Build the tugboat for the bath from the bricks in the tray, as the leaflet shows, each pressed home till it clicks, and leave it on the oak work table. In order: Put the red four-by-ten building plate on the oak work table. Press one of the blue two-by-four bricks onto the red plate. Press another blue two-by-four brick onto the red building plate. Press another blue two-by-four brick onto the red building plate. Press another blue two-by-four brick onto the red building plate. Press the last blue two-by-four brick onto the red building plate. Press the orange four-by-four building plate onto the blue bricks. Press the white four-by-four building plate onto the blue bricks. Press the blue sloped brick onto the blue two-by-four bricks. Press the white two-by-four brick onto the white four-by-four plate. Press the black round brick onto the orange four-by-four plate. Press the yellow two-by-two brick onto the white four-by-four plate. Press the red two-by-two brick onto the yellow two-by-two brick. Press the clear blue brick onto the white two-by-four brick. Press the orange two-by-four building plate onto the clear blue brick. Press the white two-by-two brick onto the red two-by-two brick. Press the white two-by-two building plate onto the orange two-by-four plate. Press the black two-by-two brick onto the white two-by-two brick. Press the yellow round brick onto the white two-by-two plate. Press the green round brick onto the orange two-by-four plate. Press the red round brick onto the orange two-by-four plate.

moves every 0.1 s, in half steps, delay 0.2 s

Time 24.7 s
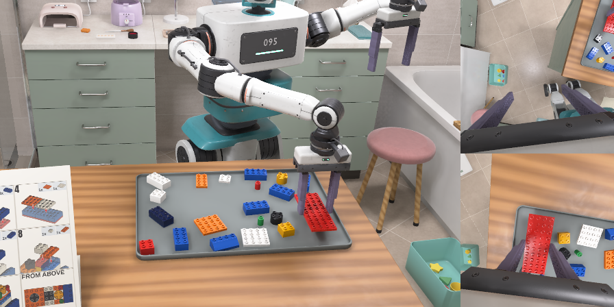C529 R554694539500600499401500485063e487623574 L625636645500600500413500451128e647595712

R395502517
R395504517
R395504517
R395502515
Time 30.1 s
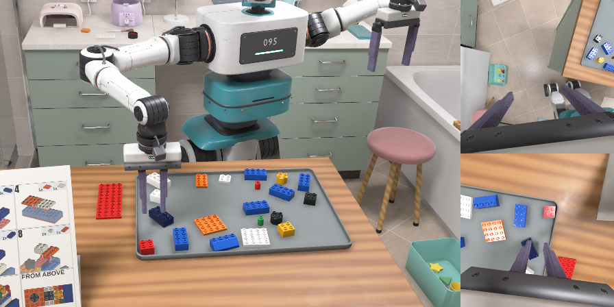C529 R467694526500600501401500484033e422624589 L625636645500600500413500451128e647595712

R552504455e560496463
R540510466e549498473
R523514479
R509514490
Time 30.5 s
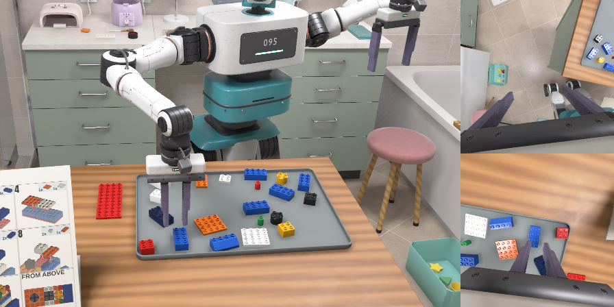C529 R478696517500600501401500484033e437623580 L625636645500600500413500451128e647595712

R502510496
hold
hold
hold
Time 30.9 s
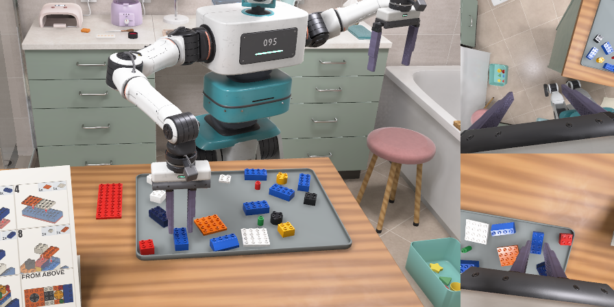C529 R478697516500600500401500484033e438624579 L625636645500600500413500451128e647595712

hold
R500510502
R502518502
R500518502
R500514500
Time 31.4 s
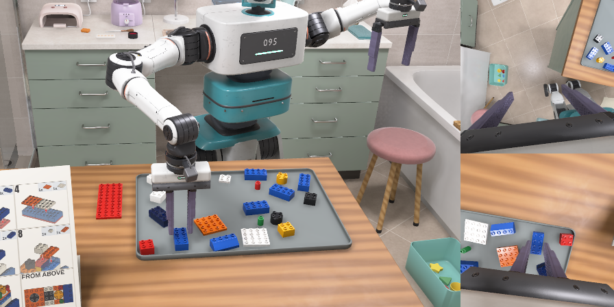C529 R478700516500600500401500484033e438624579 L625636645500600500413500451128e647595712

hold
hold
R500500500500500500467
hold
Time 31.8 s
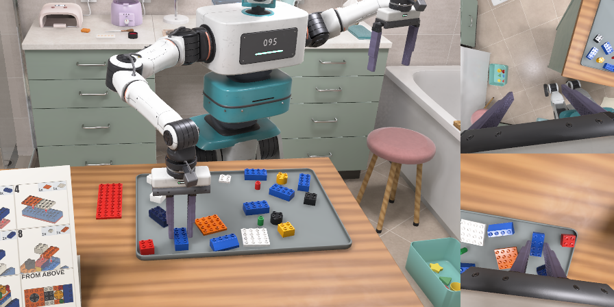C529 R478701516500600500401500484033e438625579 L625636645500600500413500451128e647595712

hold
hold
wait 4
R500474500
R496448502
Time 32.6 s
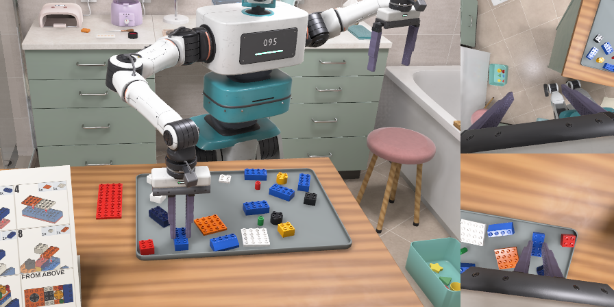C529 R478701516500600500401500484024e438625579 L625636645500600500413500451128e647595712

R479446519
R458460538
R439482553
R427500562
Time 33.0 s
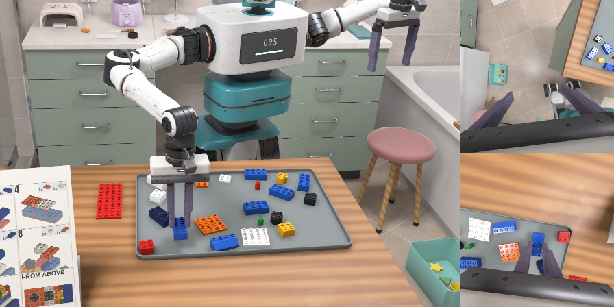C529 R473691520500600500401500484024e431622583 L625636645500600500413500451128e647595712

R421508566502502500500
R421508568
R423508568
R425510566
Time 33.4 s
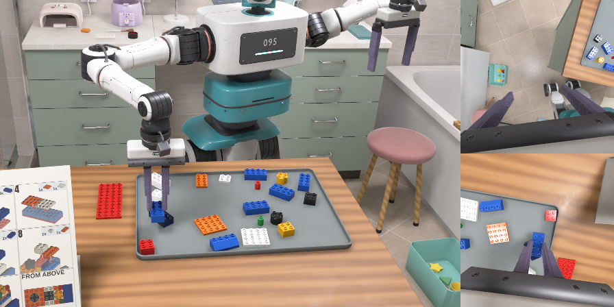C529 R459692533500600500401500485024e414625597 L625636645500600500413500451128e647595712

R425510564
R429510562502502500500
R441512551
R454514538e480520549
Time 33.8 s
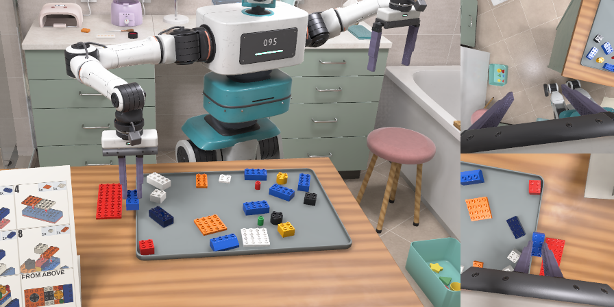C529 R442694548500600500401500485024e402629614 L625636645500600500413500451128e647595712

R473518523e488516531
R489518511
R496512504
hold
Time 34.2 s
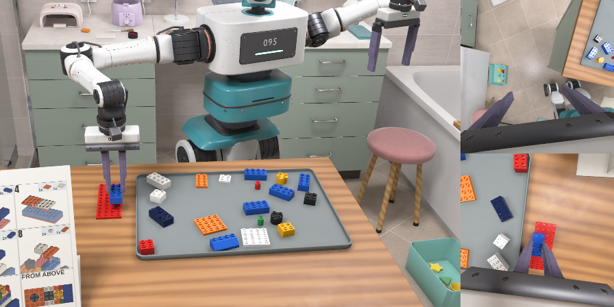C529 R433698555500600500401500485024e398632622 L625636645500600500413500451128e647595712

R500500500
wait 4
R500504500
R500506500
R500506498
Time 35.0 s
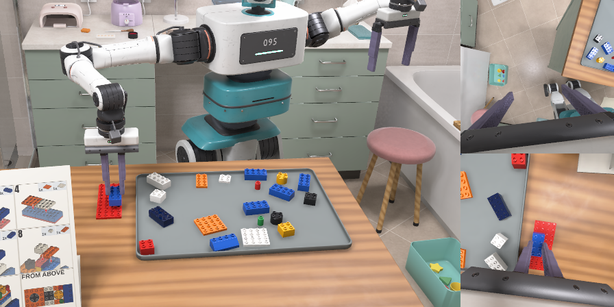C529 R433698555500600500401500486024e398632622 L625636645500600500413500451128e647595712

R500506498
R500508500
R500508500
R500514502
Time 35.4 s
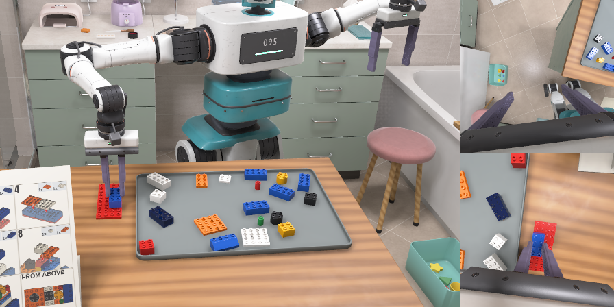C529 R433700555500600501401500486024e398632622 L625636645500600500413500451128e647595712

R498524502
R498532502
R498536500
R498534502502502500500
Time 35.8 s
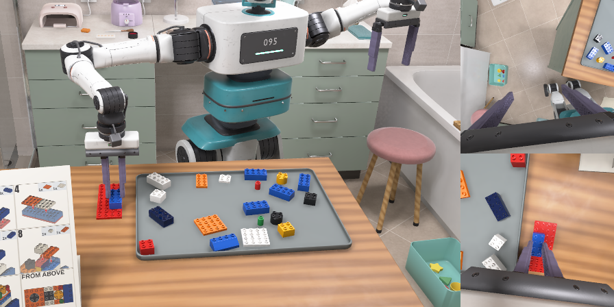C529 R433701555500600500401500486024e398632622 L625636646500600500413500451128e647595712

R498530502
R498518502
R498504502
R498502500
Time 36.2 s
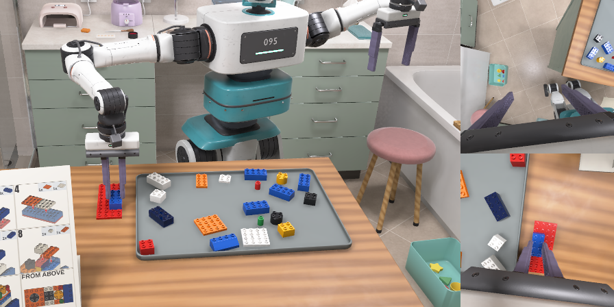C529 R433701555500600499401500486024e398632622 L625636645500600500413500451128e647596712

hold
R500502502
hold
hold
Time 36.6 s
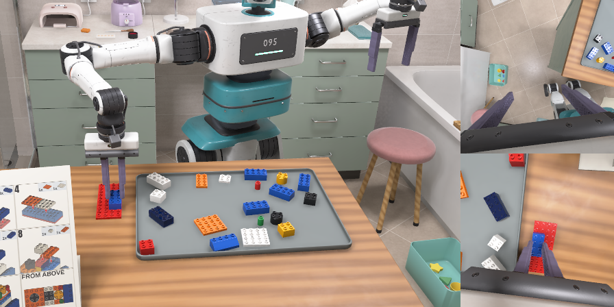C529 R433701555500600500401500486024e398632622 L625636645500600500413500451128e647595712

R500500500
R500498500502500500510
R500498500502500500509
hold
R500500500
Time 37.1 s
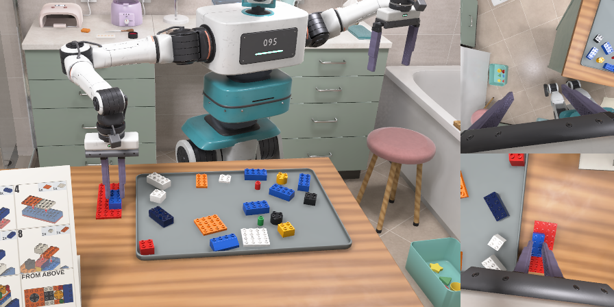C529 R433701555500600501401500486026e398632622 L625636645500600500413500451128e647595712

hold
hold
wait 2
R500492500
R504482500
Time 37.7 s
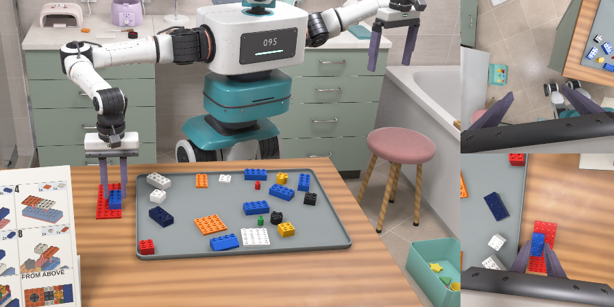C529 R433701555500600501401500486033e398632622 L625636645500600500413500451128e647595712

R528470499500498500500
R554464497500496500531
R578476498
R594492497500498500500
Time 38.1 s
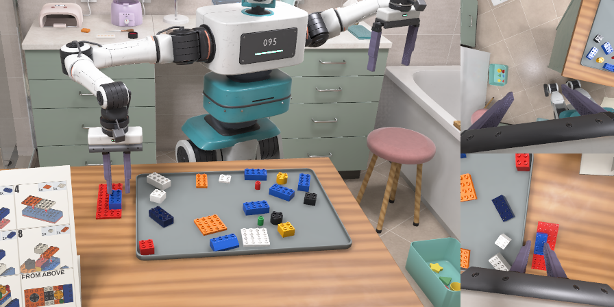C529 R439695555500600501401500485033e400631618 L625636645500600500413500451128e647595712

R600500497500496500500
R602500497
R602500497500496498500
R600500497
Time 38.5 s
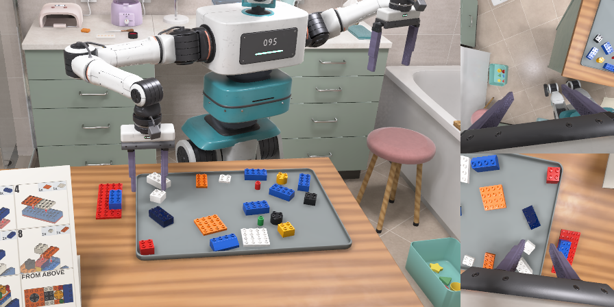C529 R464694554500600501402500483064e407628606 L625636645500600500413500451128e647595712

R600500497500496498500e555478441
R602500497
R600500495498498500500
R600502497500496500500
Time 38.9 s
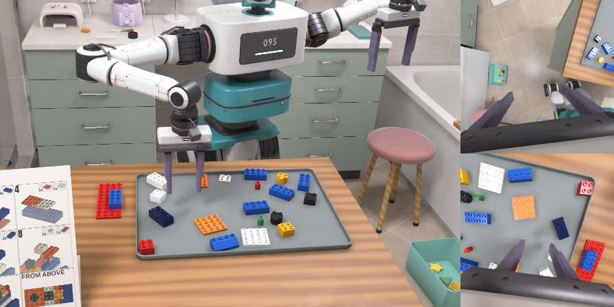C529 R483694554500600501402500480064e419623592 L625636645500600500413500451128e647595712

R600500497500496498500
R600500497498496498500
R596500497
R590502495500498498500
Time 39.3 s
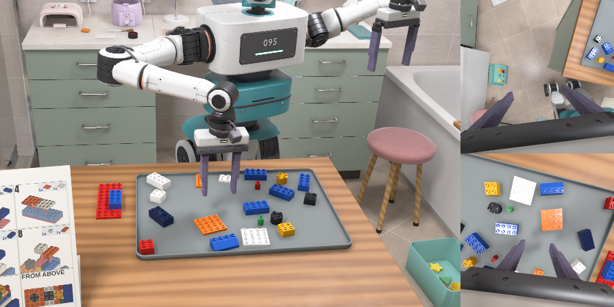C529 R509694553499600500403499477064e436621580 L625636645500600500413500451128e647595712

R576504496500496498500e569494476
R558510499e551492485
R536514498e530500492
R516516499e516508495
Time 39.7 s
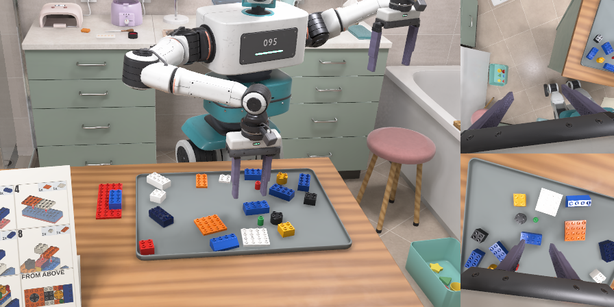C529 R523695552500600500403500476064e452620575 L625636645500600500413500451128e647595712

R504512500
hold
hold
hold
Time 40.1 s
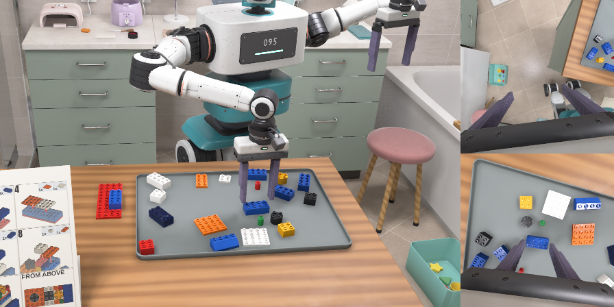C529 R525697552500600500403500476064e454621574 L625636645500600500413500451128e647595712

hold
R500510498
R500518498
R500520500
R500514500
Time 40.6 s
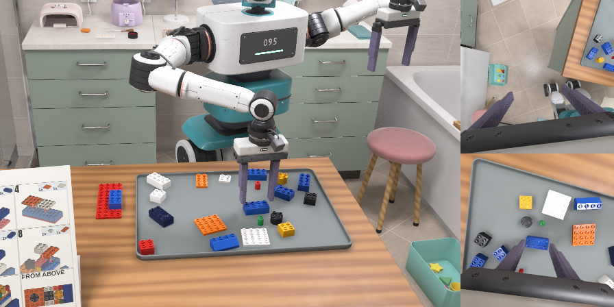C529 R525700552500600500403500476064e454622574 L625636645500600500413500451128e647595712

R500508500
hold
hold
R500498500500500500460
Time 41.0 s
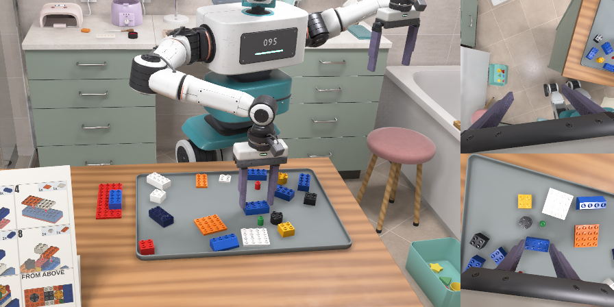C529 R525701552500600500403500476064e454623574 L625636645500600500413500451128e647595712

R500498500500500500460
R500500500500500500460
hold
R500500500500500500490
R500500500500500500490
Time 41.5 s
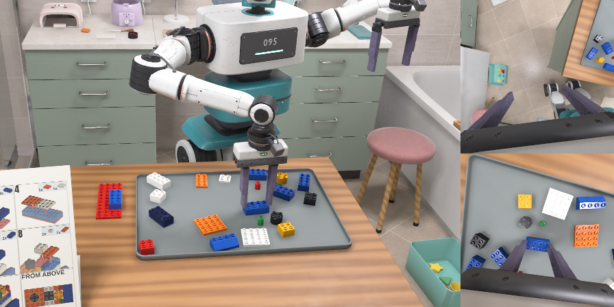C529 R525701552500600500403500476056e454623574 L625636645500600500413500451128e647595712

R500500500500500500490
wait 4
R500474500
R496448500500498500500
R476444501500486500500
R448456501500472500500
R422476500500464500500
